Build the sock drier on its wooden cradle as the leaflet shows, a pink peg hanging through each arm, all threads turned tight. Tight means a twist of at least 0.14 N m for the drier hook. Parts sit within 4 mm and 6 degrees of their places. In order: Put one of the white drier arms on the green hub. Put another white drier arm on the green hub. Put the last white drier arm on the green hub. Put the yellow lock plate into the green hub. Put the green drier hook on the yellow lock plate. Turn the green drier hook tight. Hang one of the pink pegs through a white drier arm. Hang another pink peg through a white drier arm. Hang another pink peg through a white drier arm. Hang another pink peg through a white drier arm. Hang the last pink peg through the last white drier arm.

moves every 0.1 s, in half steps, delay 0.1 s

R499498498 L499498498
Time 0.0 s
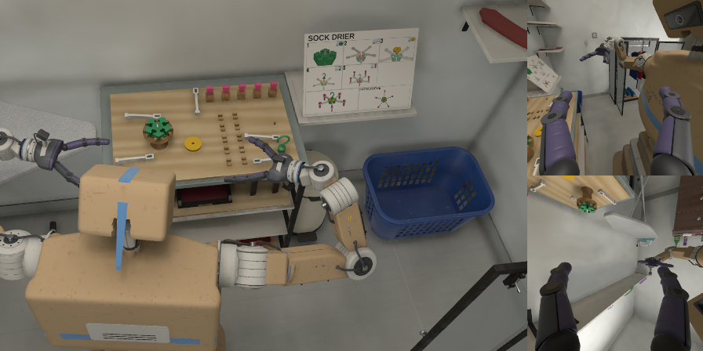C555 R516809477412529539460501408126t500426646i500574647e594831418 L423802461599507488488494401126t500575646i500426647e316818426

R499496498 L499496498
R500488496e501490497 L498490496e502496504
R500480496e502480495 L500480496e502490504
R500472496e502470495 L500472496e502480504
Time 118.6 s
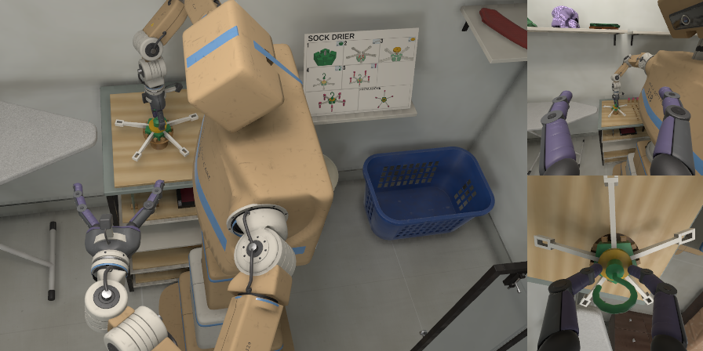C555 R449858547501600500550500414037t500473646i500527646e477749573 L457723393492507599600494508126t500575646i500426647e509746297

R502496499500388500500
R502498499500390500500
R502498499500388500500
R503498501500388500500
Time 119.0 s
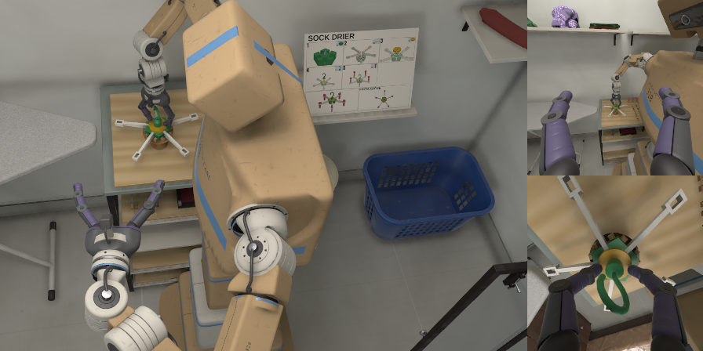C555 R449858547500600500597500476037t500473646i500527646e477749573 L457723393492507599600494508126t500575646i500426647e509746297

R503498501500386500500
R503498501500386500500
R502496499500388500500
R502496499500388500500
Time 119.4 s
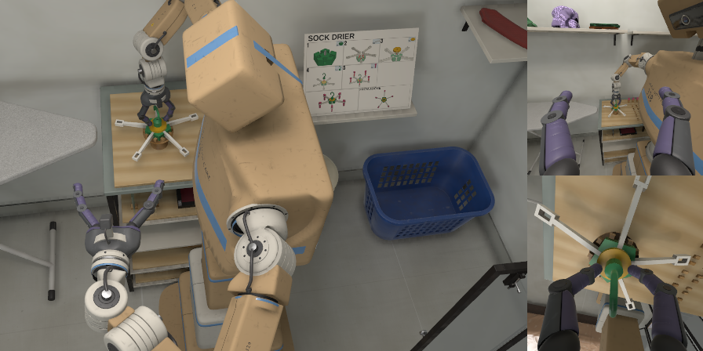C555 R449858547500600500584500554037t500473646i500527646e477749573 L457723393492507599600494508126t500575646i500426647e509746297

R502498499500388500500
R502498499500388500500
R502498499500396500500
R502496499500434500500
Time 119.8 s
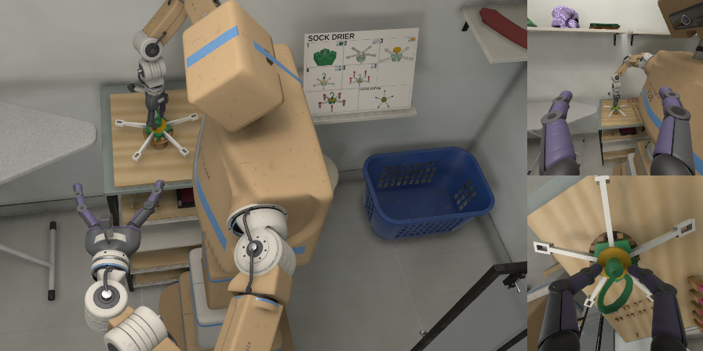C555 R449858547500600500519500598037t500473646i500527646e477749573 L457723393492507599600494508126t500575646i500426647e509746297

R502496499498474501500
hold
R503498501500500500500
hold
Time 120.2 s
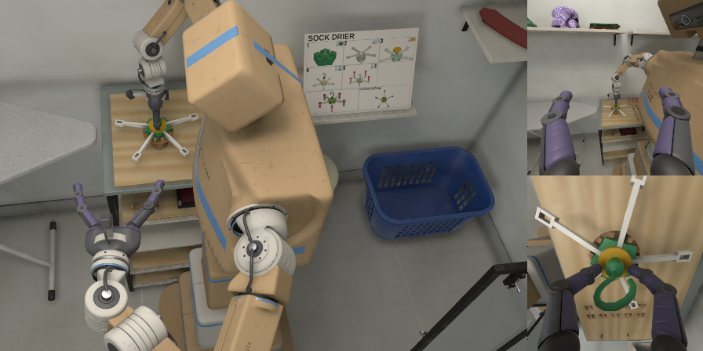C555 R449858547500600500489500599037t500473646i500527646e477749574 L457723393492507599600494508126t500575646i500426647e509746297

R502498499
Rt500505500i500496500
hold
Rt500505500i500496500
Rt500505500i500496500
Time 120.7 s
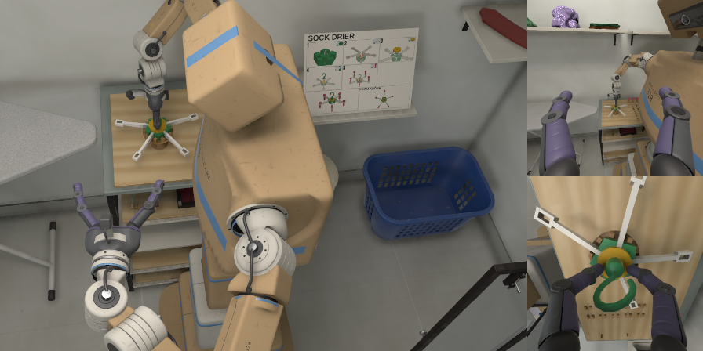C555 R449858547500600500489500599030t500477646i500524646e477749573 L457723393492507599600494508126t500575646i500426647e509746297

Rt500505500i500496500
Rt500499500i500496500
Ri500499500
Rt500510497i500488496
Rt500520493i500476490
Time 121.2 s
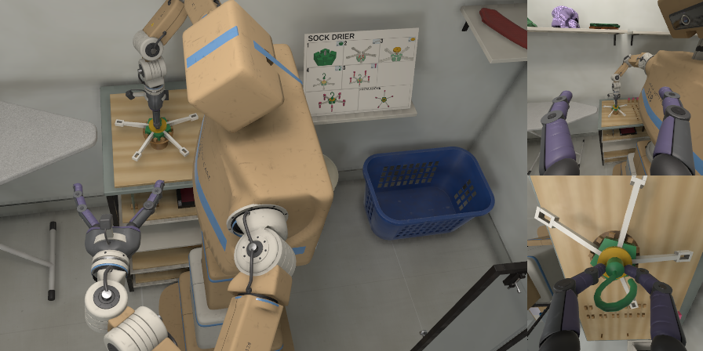C555 R449858547500600500490500599026t500478646i500520647e477749573 L457723393492507599600494508126t500575646i500426647e509746297

Rt500525489i500467483
R502496499500508500500
R502498499500546500500t500524489
R504498498500586500500i500467483
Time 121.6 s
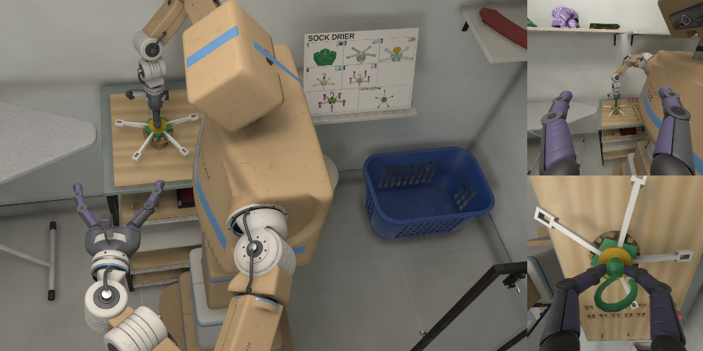C555 R449858547500600500491500600021t500481646i500519646e477749573 L457723393492507599600494508126t500575646i500426647e509746297

R504496500500608500500
R504496500500610500500
R502498499500612500500
R502498499502612499500
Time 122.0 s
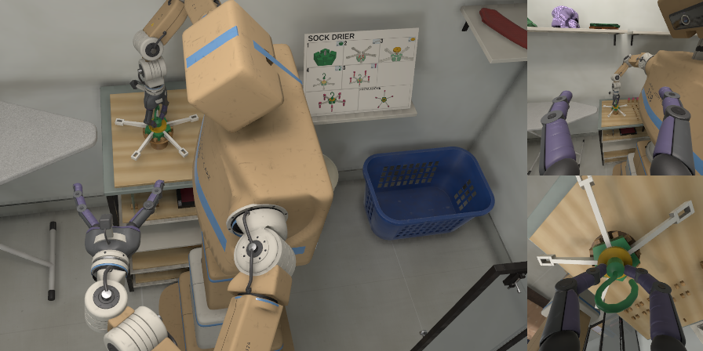C555 R449858547500600500565500576021t500481646i500519646e477749574 L457723393492507599600494508126t500575646i500426647e509746297

R504498498502614499500
R504498498500614500500
R502498499500614500500
R502498499500612500500
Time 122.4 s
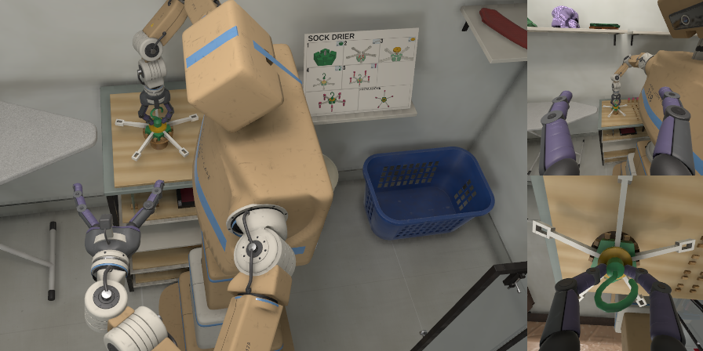C555 R449859547500600500600500505021t500481646i500519646e477750573 L457723393492507599600494508126t500575646i500426647e509746297

R502496499500614500500
R502496499500614500500
R502498499500614500500
R502498499500612500500
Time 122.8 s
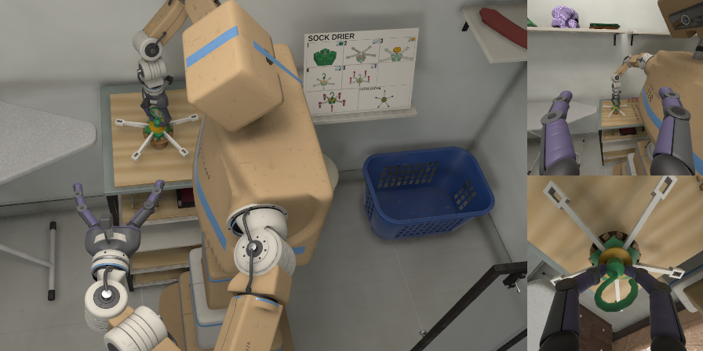C555 R449859547500600500579500438021t500481646i500519646e478750573 L457723393492507599600494508126t500575646i500426647e509746297

R502496499500612500500
R502496499500614500500
R502498499500614500500
R502498499500614500500
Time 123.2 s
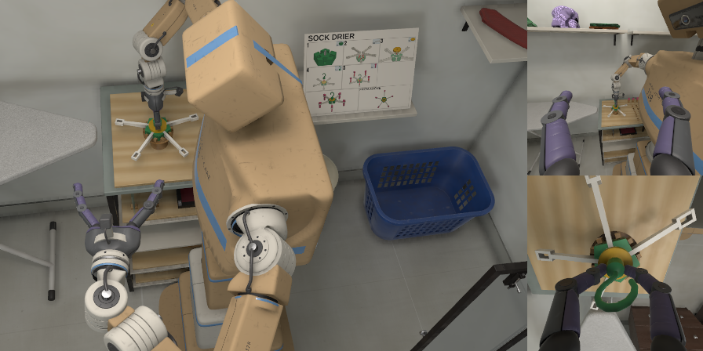C555 R449859547500600500510500401021t500481646i500519646e478750573 L457723393492507599600494508126t500575646i500426647e509746297

R502496499500614500500
R502496499500612500500
R503498501500612500500
R503498501500610500500
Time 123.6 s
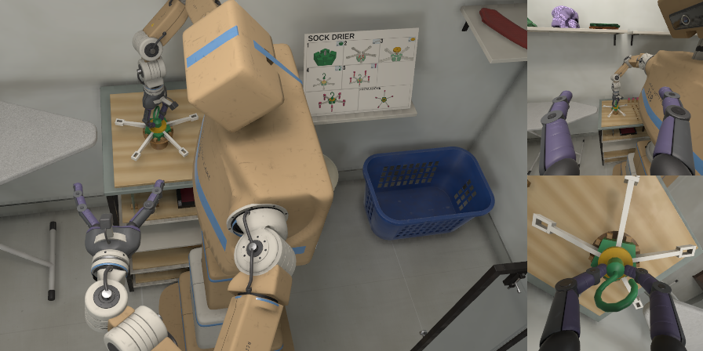C555 R449859547500600500434500425021t500481646i500519646e478750573 L457723393492507599600494508126t500575646i500426647e509746297

R503496501500612500500
R503496501500612500500
R503498501500612500500
R503498501501610502500
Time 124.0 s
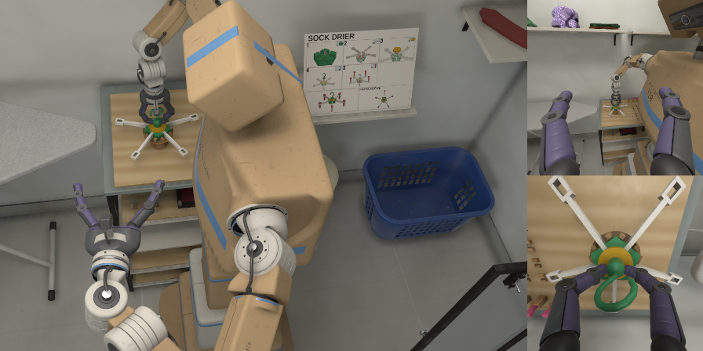C555 R449859547500600500400500495021t500481646i500519646e478751574 L457723393492507599600494508126t500575646i500426647e509746297

R503496501501584502500
R503496501500556500500
R501498497500536500500
R500498496500524500500
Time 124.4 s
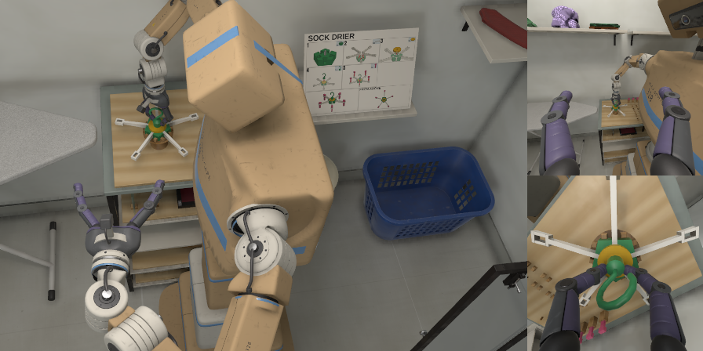C555 R449859548500600500417500556020t500482645i500518646e479751574 L457723393492507599600494508126t500575646i500426647e509746297

hold
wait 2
Rt500512496i500483494
Rt500501500i500499500
Rt500498500i500502500
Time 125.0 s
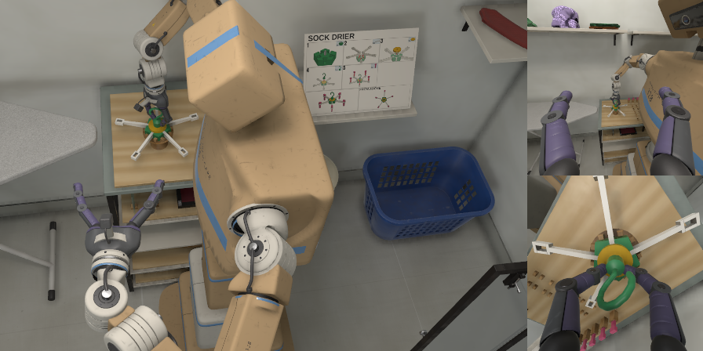C555 R449859548501600501421500562020t500481646i500518646e479751574 L457723393492507599600494508126t500575646i500426647e509746297

Rt500496500i500504500
Rt500491500i500509500
Rt500491499i500509500
Rt500494500i500506500
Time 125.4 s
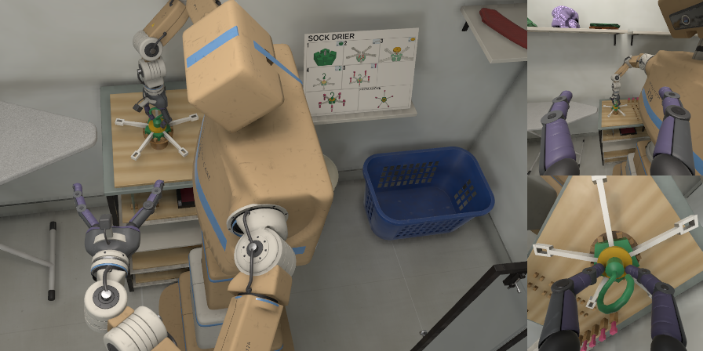C555 R449859547500600500422500562035t500474646i500525646e479751574 L456723393492507599600494508126t500575646i500426647e509746297

hold
R503488501
R502470499t500501500
R504454504
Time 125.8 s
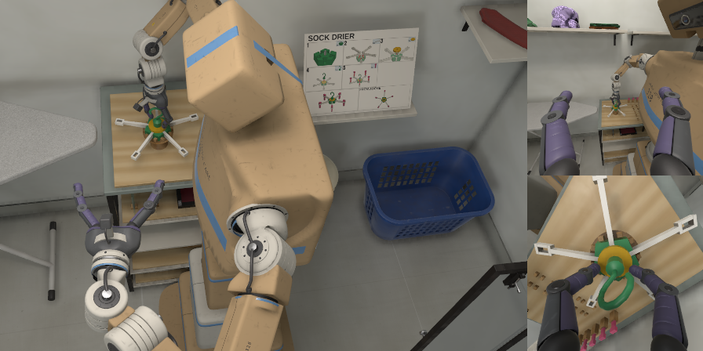C555 R449856547500600500422500562042t500470646i500529646e479749574 L457723393492507599600494508126t500575646i500426647e509746297

R512442510
R522452522498492501500
R533476535496478502500
R539498543495468503500
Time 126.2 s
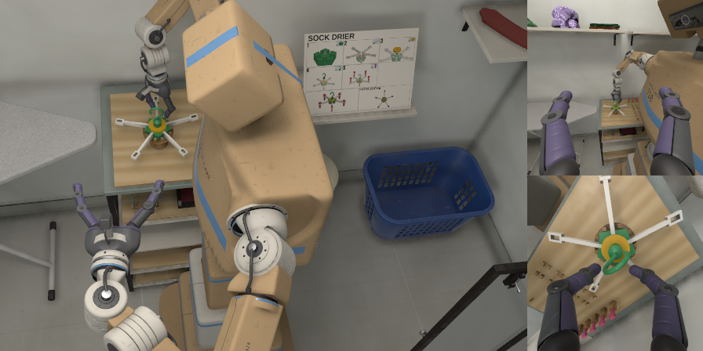C555 R452848551500600500419500559042t500471646i500529646e480740576 L457723393492507599600494508126t500575646i500426647e509746297

R544504547493464504500e517458503
R544506543493462504500
R544506543493462504500
R546506542495462503500
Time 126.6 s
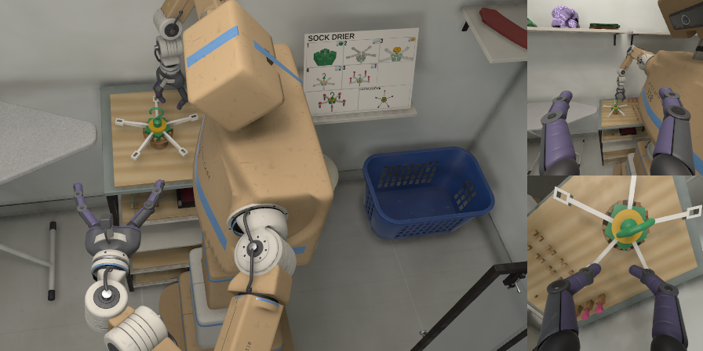C555 R460849560498600495406500535042t500471646i500529646e484730576 L457723393492507599600494508126t500575646i500426647e509746297

R545504540495462503500
R544506538494462501500
R546506537494462501500
R545506536494462501500
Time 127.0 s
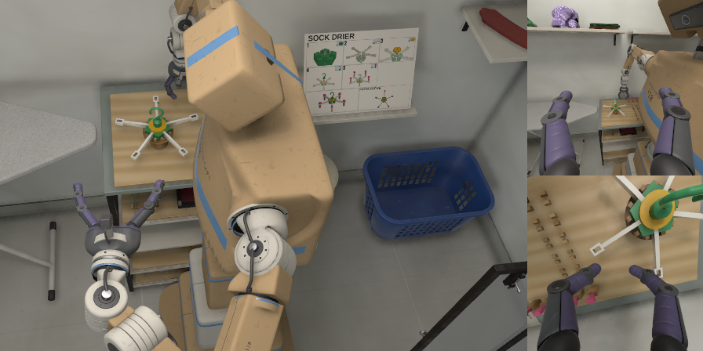C555 R469851568499600490400500508042t500471646i500529646e485727576 L457723393492507599600494508126t500575646i500426647e509746297

R544504534493462499500
R546506533493462499500
R546506533493462499500
R545506531493462499500
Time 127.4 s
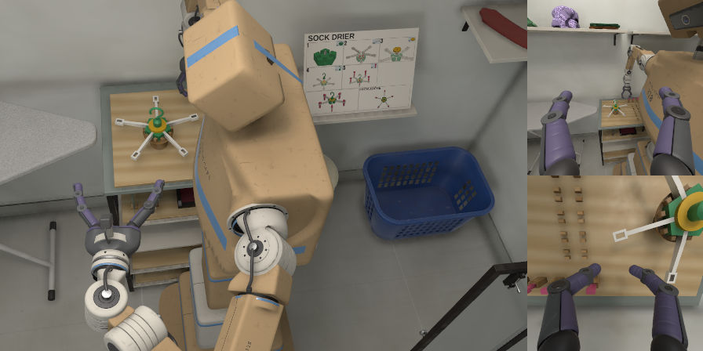C555 R479853576504599485403500477042t500471646i500529646e485728576 L457723393492507599600494508126t500575646i500426647e509746297

R547504530495464498500
R546504529495462498500
R545504527495462498500
R547506528496462496500
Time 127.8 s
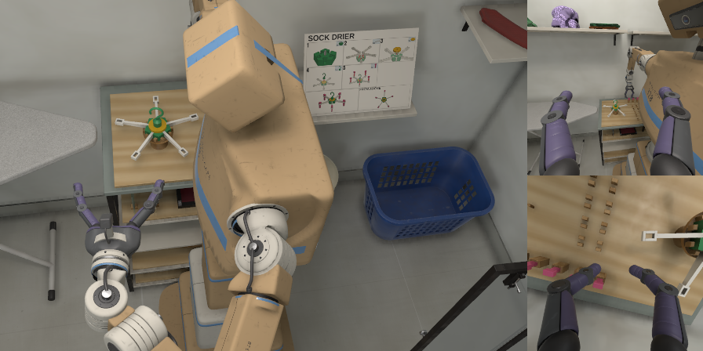C555 R488854583509598482412500452042t500471646i500529646e485731576 L457723393492507599600494508126t500575646i500426647e509746297

R547506526496462496500
R546504524496464496500
R548504525496464496500
R550504524496462496500
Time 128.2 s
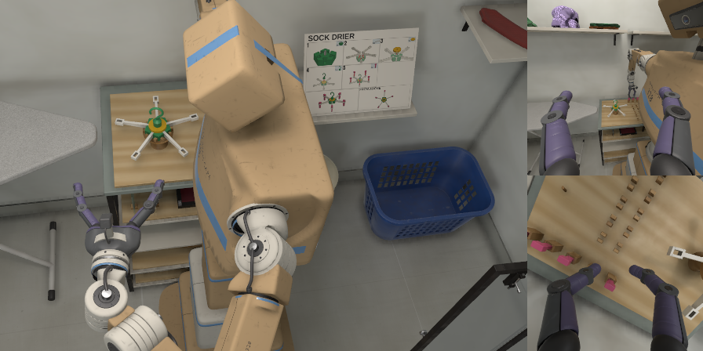C555 R498856588518597482429500430042t500471646i500529646e485735577 L457723393492507599600494508126t500575646i500426647e509746297

R549504522497462495500
R549504522497462495500
R549506522497462495500
R554506522497462495500
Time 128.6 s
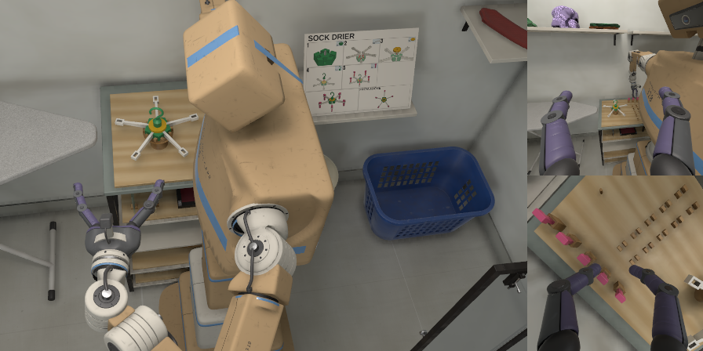C555 R507857593525596485448500415042t500471646i500529646e486738577 L457723393492507599600494508126t500575646i500426647e509746297

R553506520499464494500
R556504521499462494500
R557506520499462494500
R561506523499462494500
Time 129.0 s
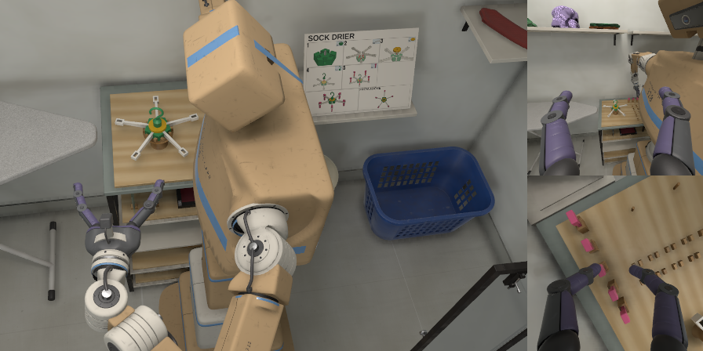C555 R518859598532594491473500404042t500471646i500529646e487742577 L457723393492507599600494508126t500575646i500426647e509746297

R565508523499462494500
R567508527502462495500
R570510528502464495500
R573510528502466495500
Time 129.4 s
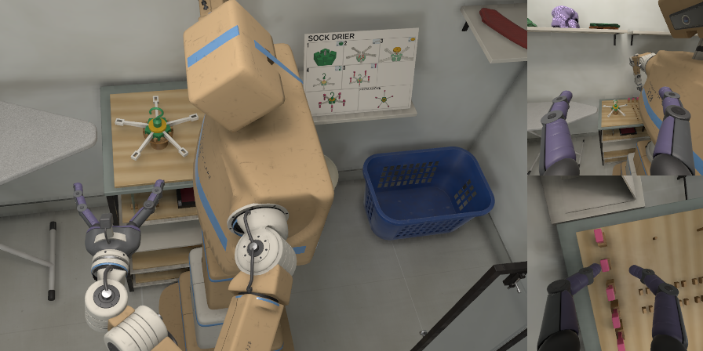C555 R532861604538593500500500400042t500471646i500529646e490747577 L457723393492507599600494508126t500575646i500426647e509746297

R564508526502472495500
R551506521501480497500
R535504516501488497500
R520500508502494499500
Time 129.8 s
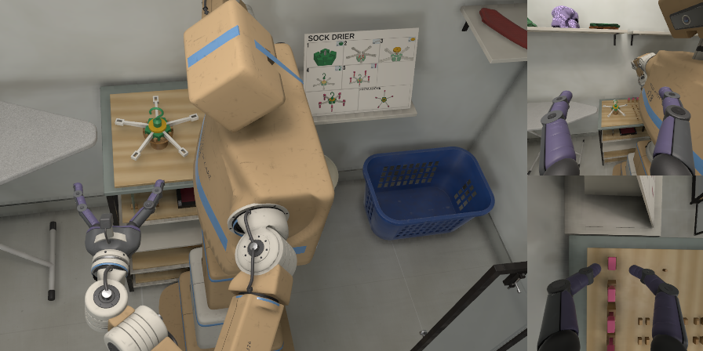C555 R544864609540591507518499402042t500471646i500529646e494754576 L457723393492507599600494508126t500575646i500426647e509746297

hold
hold
R502498499
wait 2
R500508500t500505500i500496500
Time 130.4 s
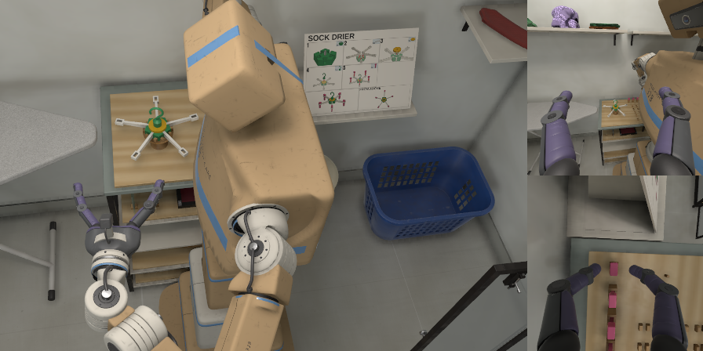C555 R545864610540591508520500402042t500471646i500529646e496755575 L457723393492507599600494508126t500575646i500426647e509746297

R498518501
R498524501t500505500i500496500
R500526500i500497500
R502520499t500510497i500486496
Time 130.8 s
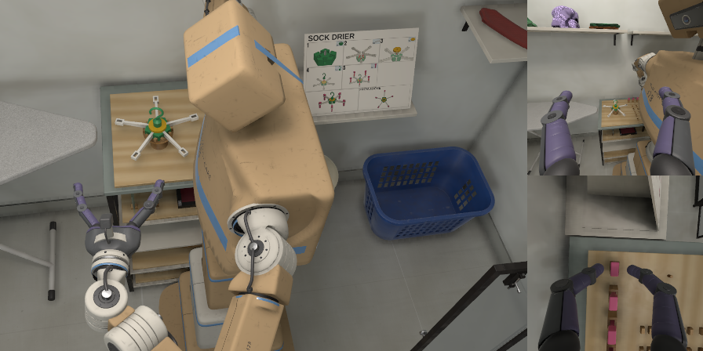C555 R544868610540591508520500402032t500476646i500525646e498760574 L457723393492507599600494508126t500575646i500426647e509746297

R502512499503498501500t500504499i500495499
R502506499t500498501i500502501
hold
R502500499500500500500
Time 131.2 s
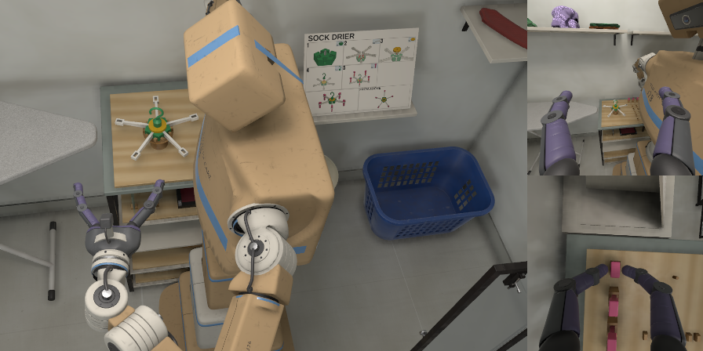C555 R544871611540591509520500402022t500480645i500519645e498762573 L457723393492507599600494508126t500575646i500426647e509746297

hold
R504498498
hold
Rt500506500i500495500
hold
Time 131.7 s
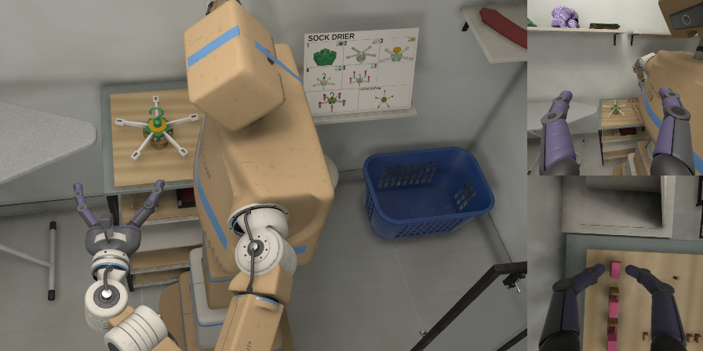C555 R545871611540591508520500402029t500477646i500523646e499763573 L457723393492507599600494508126t500575646i500426647e509746297

Rt500506500
Rt500506500i500495500
Rt500505500i500495500
Rt500506500
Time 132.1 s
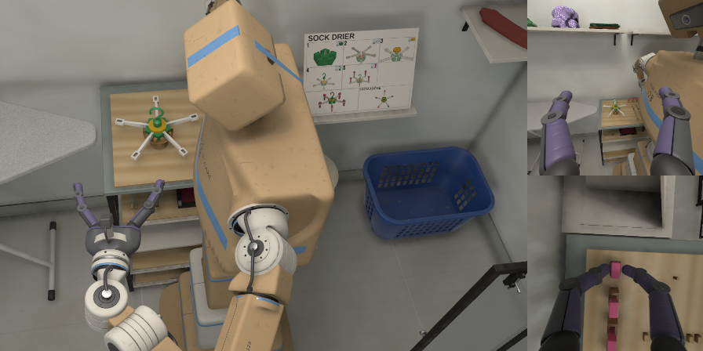C555 R545871611540591508520500402015t500486646i500517646e499763573 L457723393492507599600494508126t500575646i500426647e509746297

Rt500506500i500495500
Rt500503498i500495498
Rt500507496i500487495
Rt500512494i500480491
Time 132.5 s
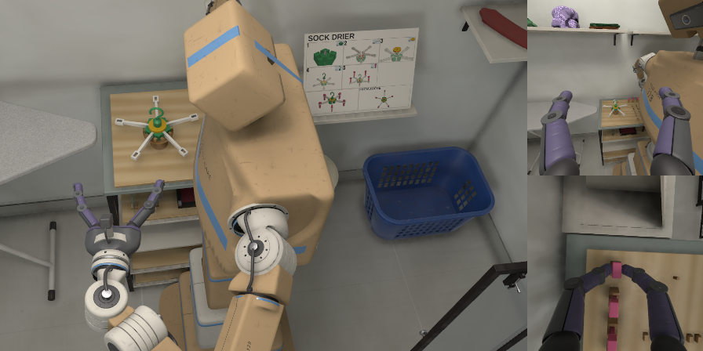C555 R545871611540591509520500402010t500488646i500515647e499762573 L457723393492507599600494508126t500575646i500426647e509746297

R502494499t500512494
R502480499t500513494
R502464499
R502452499i500481492
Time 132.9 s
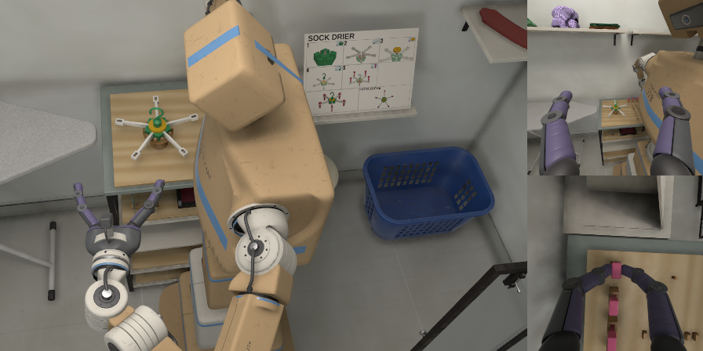C555 R545869611540591509520500402008t500489646i500514646e498761574 L457723393492507599600494508126t500575646i500426647e509746297

R500448496500504500500
R492458484500514500500
R482472469500526500500
R468480449498534501500
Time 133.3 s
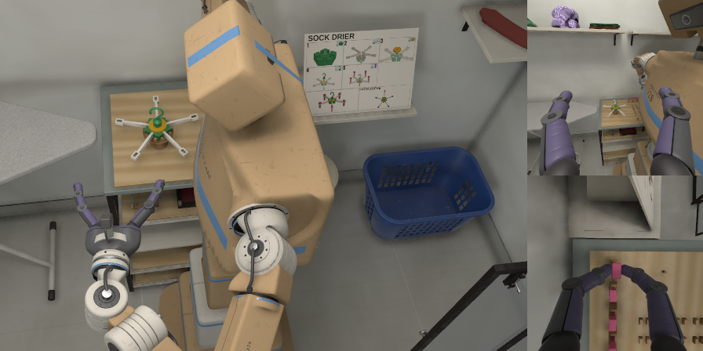C555 R543860608540591507514501401008t500489646i500514646e494752576 L457723393492507599600494508126t500575646i500426647e509746297

R456478430498536501500
R444476416500538500500
R440476412500540500500
R437476411497540499500
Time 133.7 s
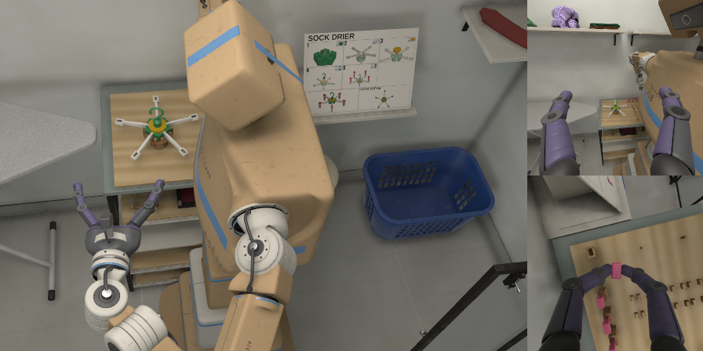C555 R531855591540592495484502401008t500489646i500514646e487740577 L457723393492507599600494508126t500575646i500426647e509746297

R436478413497540499500
R432480413498540501500
R432480413498540501500
R432480418498538501500
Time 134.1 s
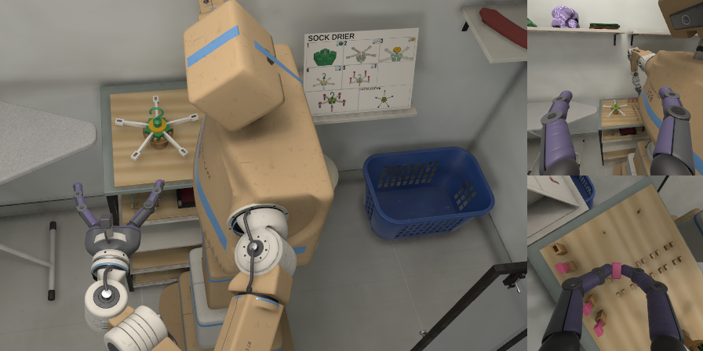C555 R519852575537592485461501408008t500489646i500514646e484733576 L457723393492507599600494508126t500575646i500426647e509746297

R429480417498540501500
R430480423498538501500
R426482425498540501500
R428484429498540501500
